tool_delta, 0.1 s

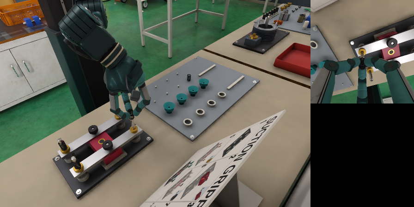R -89 370 397, 0 100 0, -99 0 13, 11, tips 0 -14 151, 12 7 152, -12 7 152. Base. Camera 1350, -4 66 75, 100 6 0

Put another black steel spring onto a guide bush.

R500500506500500500489t500506497i491495495m509494495
